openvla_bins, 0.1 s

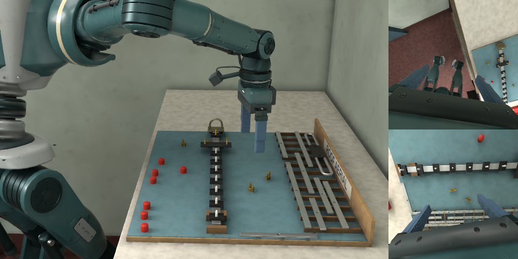R 129 16 1169, -1 94 35, -16 -34 93, 110. L -226 -315 1519, 0 94 34, 82 20 -54, 110. Base. Camera 564, 0 -94 -34

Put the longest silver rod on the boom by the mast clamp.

128 132 129 127 128 128 162 128 128 128 128 128 128 255 128 128 128
